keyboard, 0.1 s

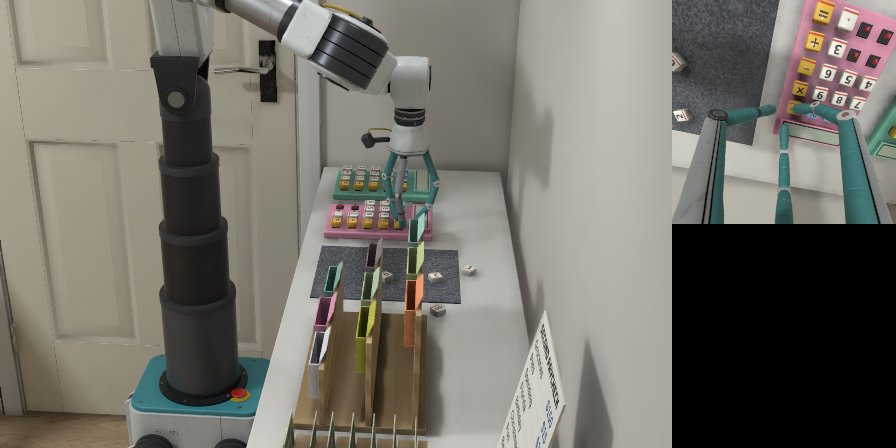R 138 805 1807, 0 100 0, 35 0 94, 30, tips 0 -21 199, 19 11 200, -18 11 200. Base. Camera 853, 0 41 91, 100 0 0

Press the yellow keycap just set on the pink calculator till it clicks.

> f6
